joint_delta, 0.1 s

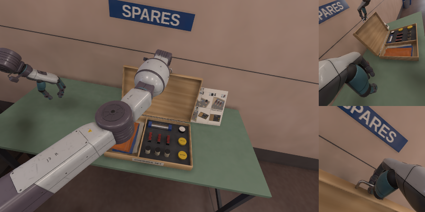R joints 124 16 -92 31 97 -35 -3, 1148 -143 429, 40 12 -91, 87 27 42, 1, tips 21 46 153, 29 65 154, 6 69 154. L joints 134 72 -97 132 76 -66 46, 593 229 321, -1 0 -100, -94 34 1, 25, tips 22 -35 153, 30 -81 155, 6 -81 154. Torso joints 456. Base. Camera 296 -562 928, 67 31 -67, 52 -84 13

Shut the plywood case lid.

R517547470587471518569499t502516494i500492497m500495497 L501501501503499498502499t500500500m500500500 B500500500
